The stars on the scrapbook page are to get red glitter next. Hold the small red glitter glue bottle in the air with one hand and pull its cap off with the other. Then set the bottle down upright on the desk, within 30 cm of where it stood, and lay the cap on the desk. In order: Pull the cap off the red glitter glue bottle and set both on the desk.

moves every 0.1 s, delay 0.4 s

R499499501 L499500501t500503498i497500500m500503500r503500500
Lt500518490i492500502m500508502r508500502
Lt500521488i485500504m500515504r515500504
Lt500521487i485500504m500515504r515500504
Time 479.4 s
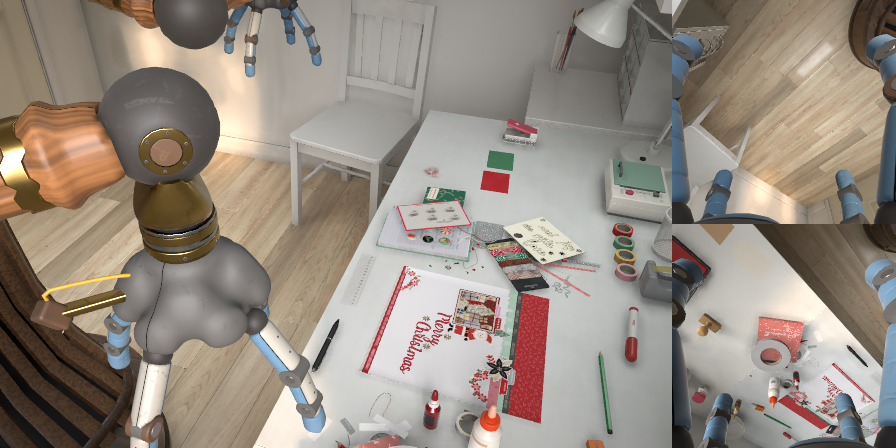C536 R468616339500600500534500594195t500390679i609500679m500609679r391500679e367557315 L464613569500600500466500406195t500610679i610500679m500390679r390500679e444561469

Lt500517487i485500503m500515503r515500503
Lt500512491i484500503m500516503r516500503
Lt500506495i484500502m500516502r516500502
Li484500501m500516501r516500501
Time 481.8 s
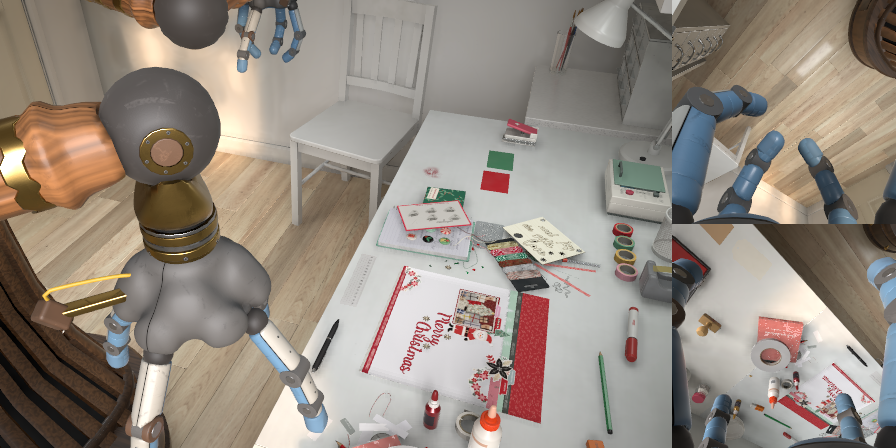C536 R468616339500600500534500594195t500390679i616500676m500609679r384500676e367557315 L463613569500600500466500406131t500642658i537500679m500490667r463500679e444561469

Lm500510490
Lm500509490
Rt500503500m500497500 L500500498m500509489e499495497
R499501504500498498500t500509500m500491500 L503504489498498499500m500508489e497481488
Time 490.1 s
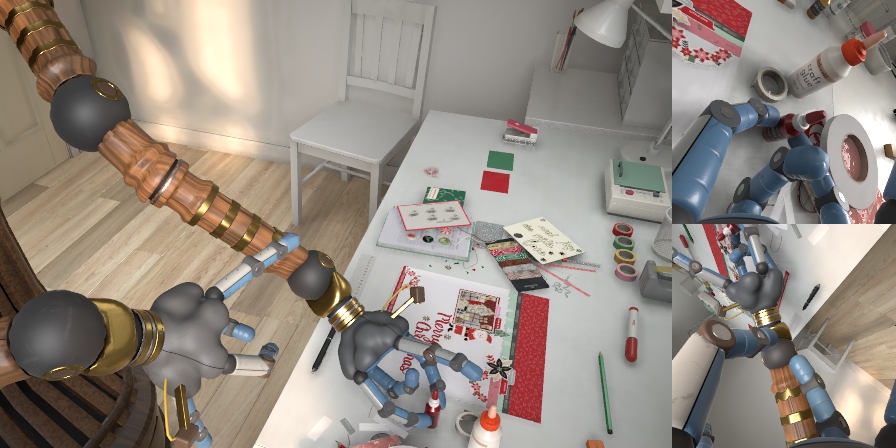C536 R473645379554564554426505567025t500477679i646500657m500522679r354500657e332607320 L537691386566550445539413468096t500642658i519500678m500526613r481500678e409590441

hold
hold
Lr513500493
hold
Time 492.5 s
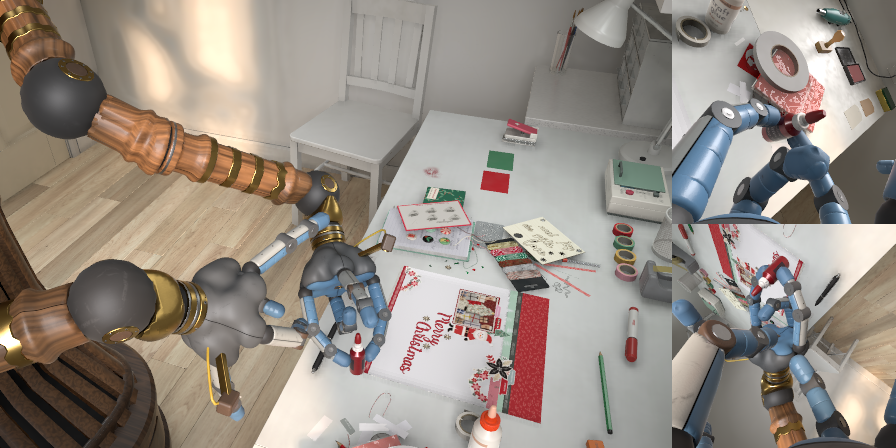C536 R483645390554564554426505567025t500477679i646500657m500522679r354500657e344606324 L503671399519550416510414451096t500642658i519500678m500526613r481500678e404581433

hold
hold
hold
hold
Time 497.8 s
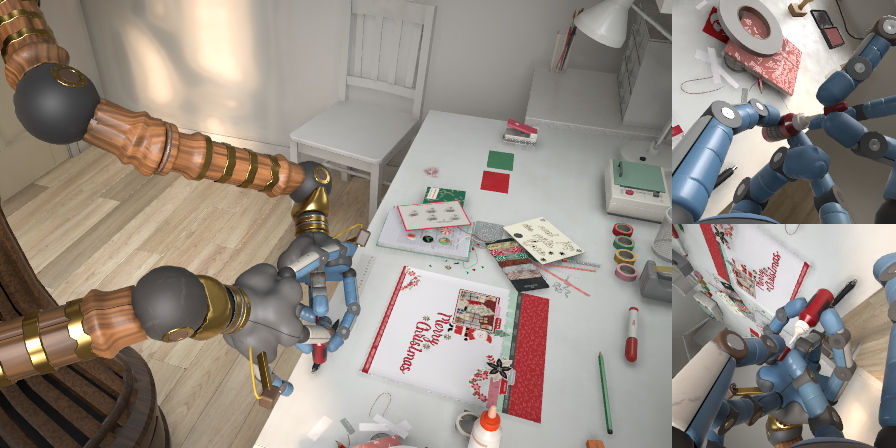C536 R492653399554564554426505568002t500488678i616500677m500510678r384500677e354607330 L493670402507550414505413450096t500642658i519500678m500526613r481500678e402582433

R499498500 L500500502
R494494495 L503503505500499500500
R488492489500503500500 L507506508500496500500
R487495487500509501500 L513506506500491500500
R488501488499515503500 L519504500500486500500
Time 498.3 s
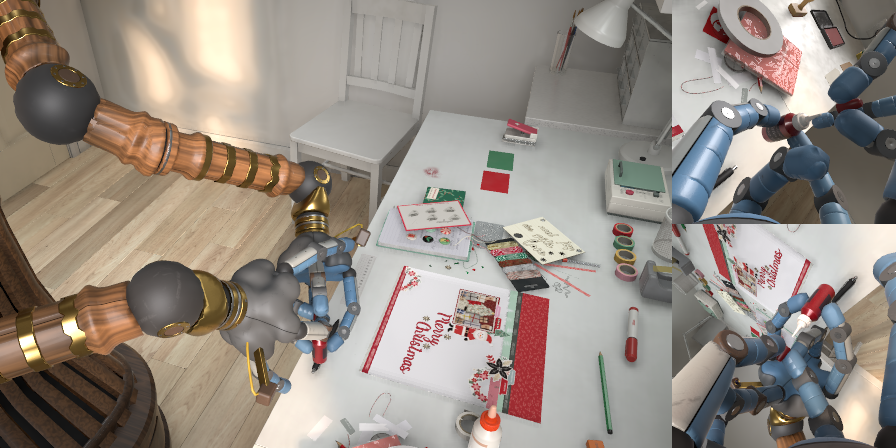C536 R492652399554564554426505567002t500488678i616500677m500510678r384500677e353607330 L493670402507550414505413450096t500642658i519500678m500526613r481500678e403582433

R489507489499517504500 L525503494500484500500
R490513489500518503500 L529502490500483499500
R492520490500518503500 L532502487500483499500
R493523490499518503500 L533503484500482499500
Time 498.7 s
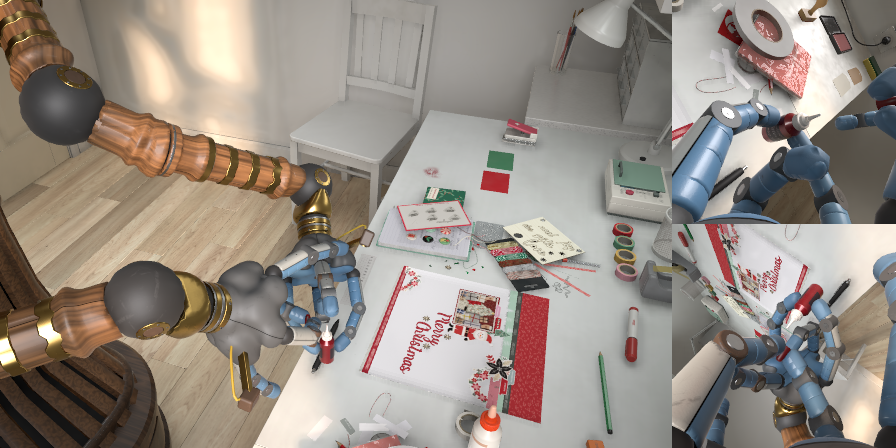C536 R487651393558565549433504574002t500488678i616500677m500510678r384500677e346609327 L498673404515550415510414451096t500642658i519500678m500526613r481500678e403582433

R494527491499518504500 L534504483500482499500e505495501
R495531492499519504500 L533505482501483499500
R496535494499519503500 L531507482501483500500
R497538496499518503500 L528509483500482500500
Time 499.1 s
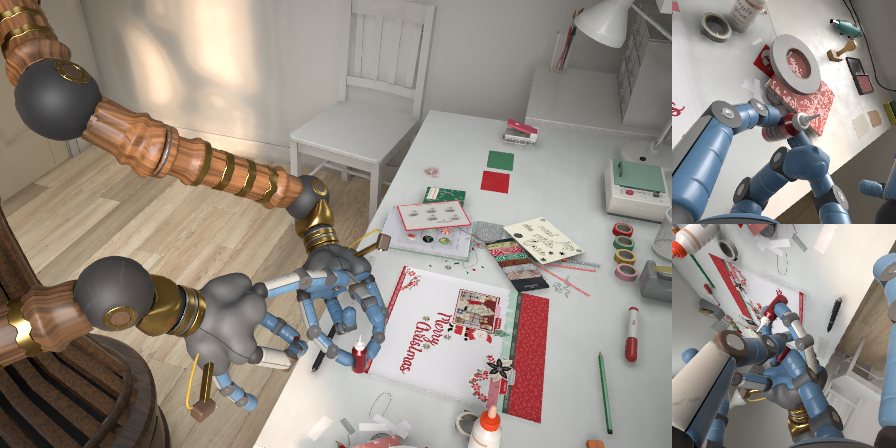C536 R484657387566568532455501590002t500488678i616500677m500510678r384500677e338618332 L513675399536550421521413455096t500642658i519500678m500526613r481500678e404580433

R497540497499517503500 L524512485500482499500
R498541498499516503500 L519515487501483499500
R498536499499510502500 L512518492501489499500
R498529500 L506519496
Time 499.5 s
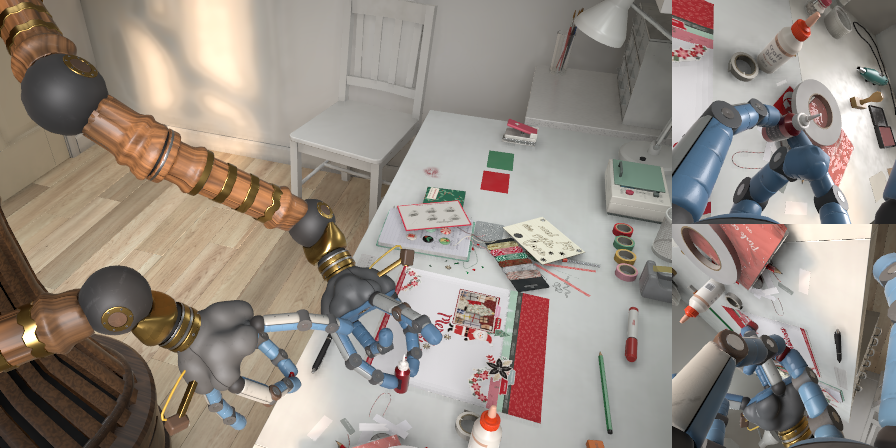C536 R482672383568572513482500598002t500488678i616500677m500510678r384500677e334630345 L528678391554550432532414462096t500642658i519500678m500526613r481500678e406580434

R499519500 L502515500
R499511501 L499510501
R499506501 L498506500
R499505501 L499504501
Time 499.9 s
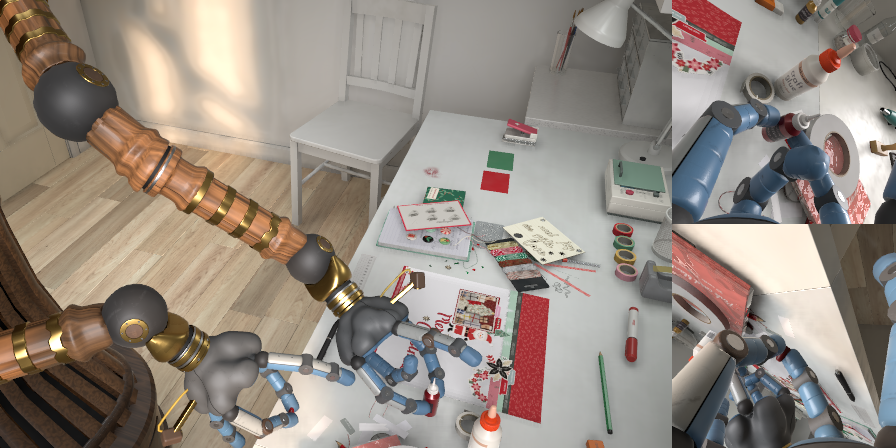C536 R482688381567574501500499600002t500488678i616500677m500510678r384500677e333637354 L536686386566550444539414468096t500642658i519500678m500526613r481500678e408586439

hold
hold
hold
hold
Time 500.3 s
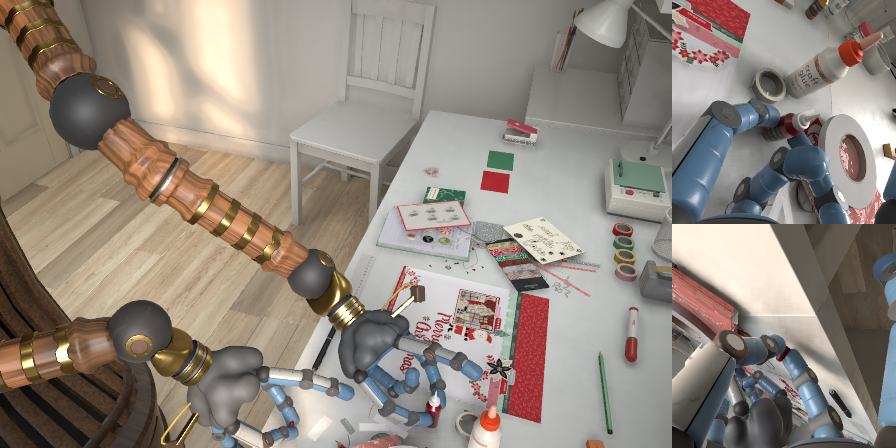C536 R482694381567574500500500600002t500488678i616500677m500510678r384500677e333637356 L536691386566550444538413468096t500642658i519500678m500526613r481500678e409590442

Rm499482489
Li506500500r494500500
hold
Li506500500r494500500
Li506500500r494500500
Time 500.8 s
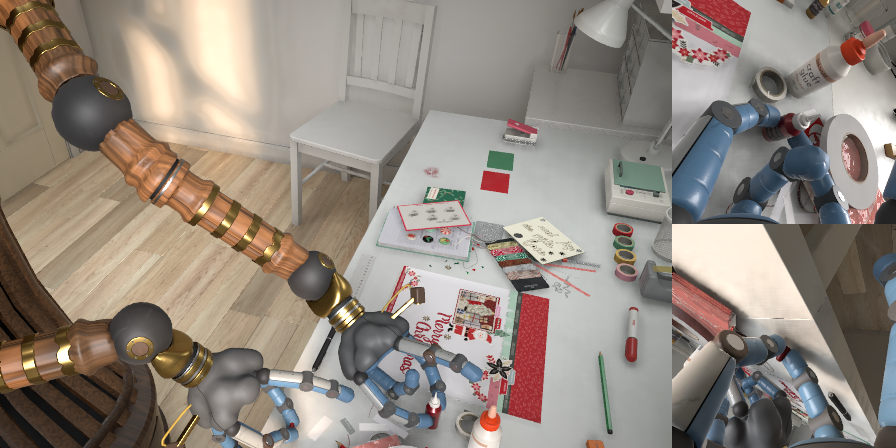C536 R482694381567574500500500600002t500488678i616500677m500510678r384500677e333637356 L537691386566550444538413468096t500642658i519500678m500526613r481500678e409590442

Li506500500r494500500
Li506500500r494500500
Li508500500r493500500
Li508500501r492500501
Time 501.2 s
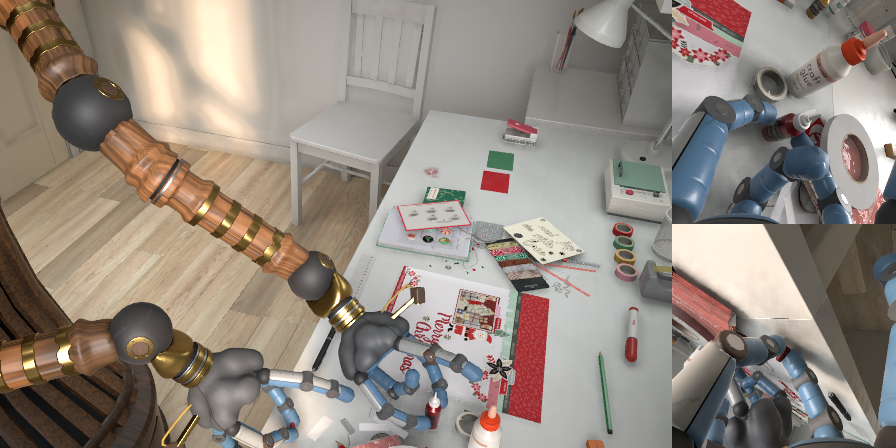C536 R482694381567574500500500600002t500489678i616500677m499511678r384500677e333637356 L537691386566550444538413468096t500642658i525500678m500526613r475500678e409590442

hold
hold
hold
Rt500507496m500490495 L493491506
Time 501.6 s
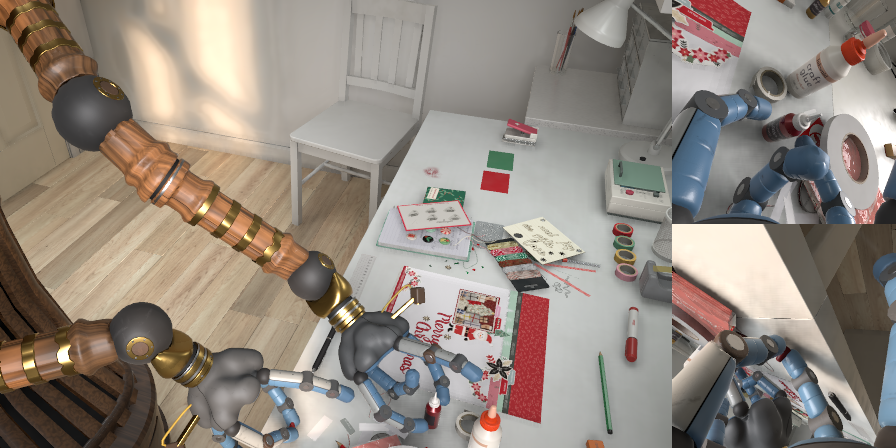C536 R482694381567574500500500600002t500489678i616500677m499511678r384500677e333637356 L537691386566550444538413468096t500642658i534500678m500526613r467500678e409590442

Rt500499500m500499500 L486483512
Rm500501500 L479473516e482475474
Rt500498500m500501499 L476468520
Rt500498499m500502499 L474464521
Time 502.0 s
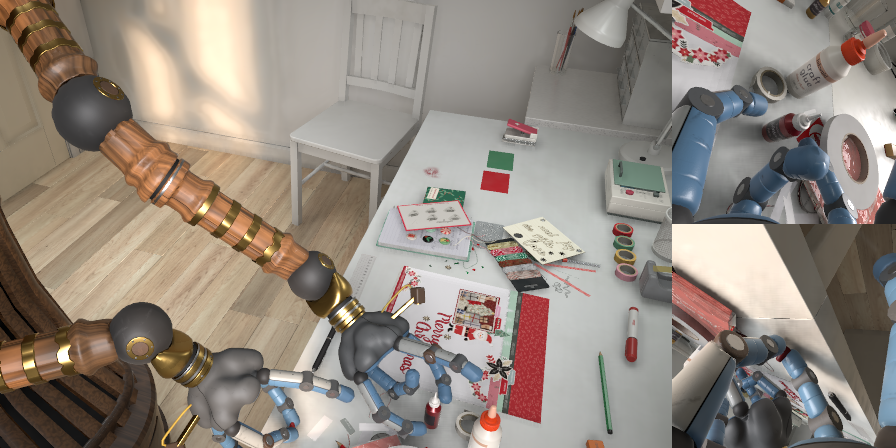C536 R482694381567574500500500600003t500489678i616500677m500511679r384500677e333637356 L536690387566550444538413468096t500642658i537500679m500526613r464500679e408589440

Rt500497499i502500499m500503499r498500499 L474463522
Rt500491500i513500493m500510500r487500493 L478465519
Rt500491501i517500491m500510500r483500491 L483472515
R494491501i521500487r479500487 L490483510
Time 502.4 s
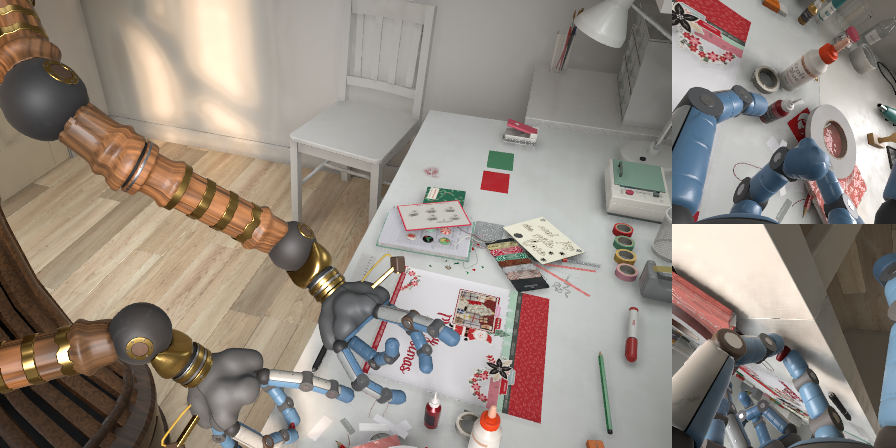C536 R482694381567574500500500600007t500486678i616500677m500513679r384500677e333637356 L526676395567550444538413468096t500642658i537500679m500526613r464500679e397576427

R488481501i514500491r486500491
R481469501i511500492r489500492
R475458501i507500494r493500494e484499489
R472452501i506500495r494500495e484497487
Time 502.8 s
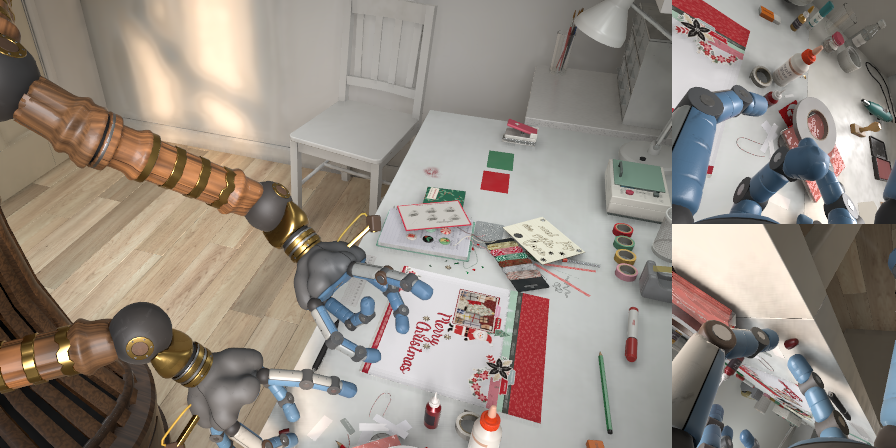C536 R481693381567574500500500600026t500477678i632500668m500522678r368500668e332637356 L518665401566550444538413468096t500642658i537500679m500526613r464500679e390567421

R473452501
R478458501
R483466502
R489480502r499500500
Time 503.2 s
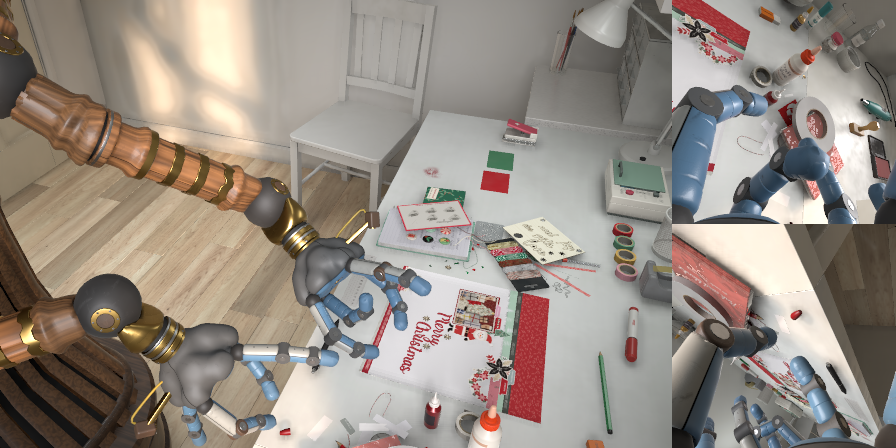C536 R471676381567574500500500600028t500476678i643500659m500524678r357500659e324638352 L518665401566550444538413468096t500642658i537500679m500526613r464500679e390567421

R496492501 L499499501
hold
hold
hold
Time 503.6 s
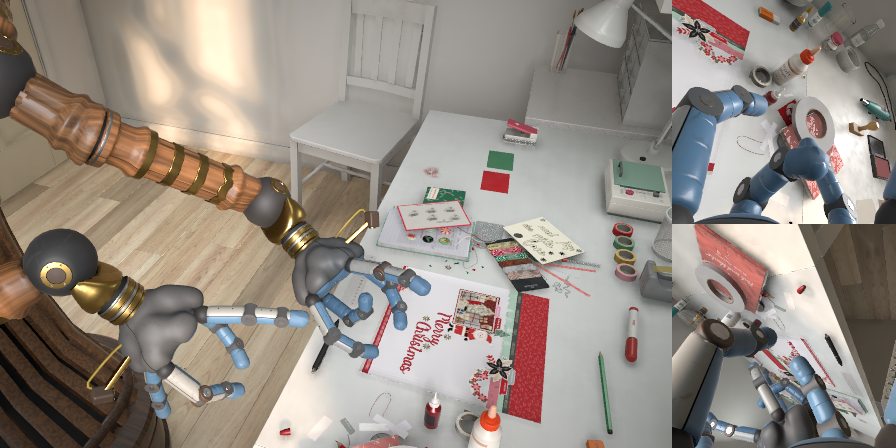C536 R463662381567574500500500600028t500476678i646500658m500524678r354500657e320636349 L518665401566550444538413468096t500642658i537500679m500526613r464500679e390567421

hold
hold
hold
hold
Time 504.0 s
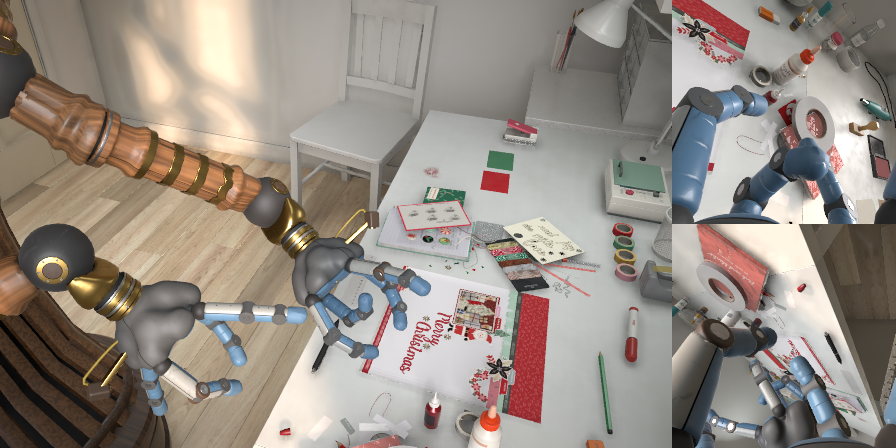C536 R463661381567574500500500600028t500476678i646500658m500524678r354500657e321636349 L518665401566550444538413468096t500642658i537500679m500526613r464500679e390567421

hold
hold
hold
hold
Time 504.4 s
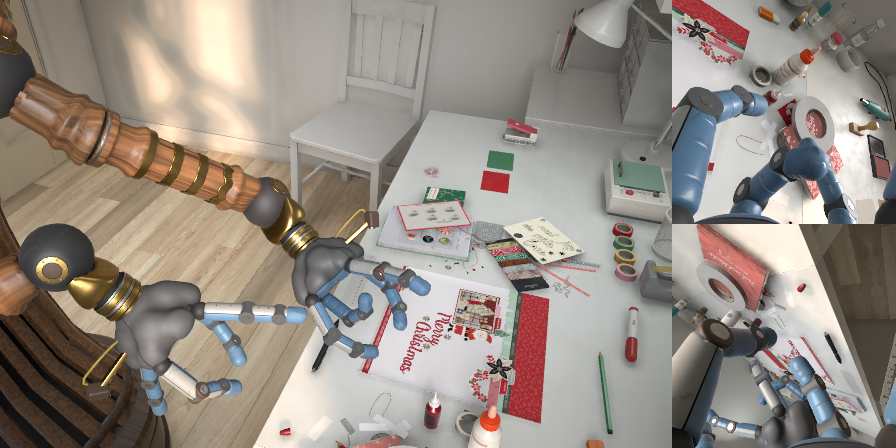C536 R463661381567574500500500600028t500476678i646500658m500524678r354500657e321636349 L518665401566550444538413468096t500642658i537500679m500526613r464500679e390567421

hold
hold
hold
hold
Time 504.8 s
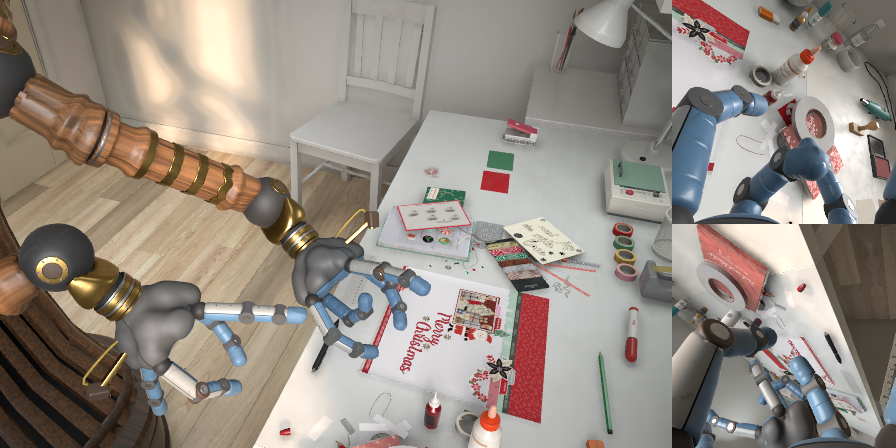C536 R463661381567574500500500600028t500476678i646500658m500524678r354500657e321636349 L518665401566550444538413468096t500642658i537500679m500526613r464500679e390567421

done
